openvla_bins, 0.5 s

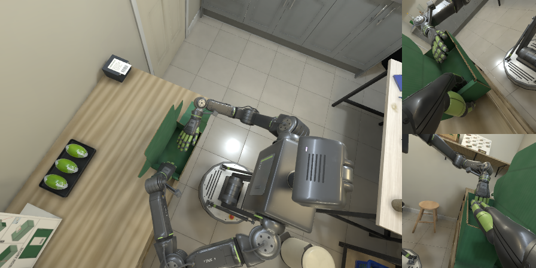R -39 47 1045, 3 79 61, -51 54 -67, 28, tips 49 106 74, 27 143 97, 4 153 102, -18 144 98, -40 123 85. L -169 218 977, -20 43 88, -43 77 -48, 28, tips 16 -37 124, 21 -81 125, 4 -80 125, -13 -78 122, -28 -71 110. Base. Camera 1885, 9 -32 -94

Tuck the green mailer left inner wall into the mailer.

127 129 128 128 128 128 73 128 128 129 128 128 128 128 128 128 128 128 128 128 128 128 127 129 128 128 128 128 0 130 112 120 128 138 126 128 134 127 128 133 127 128 129 128 128 128 128
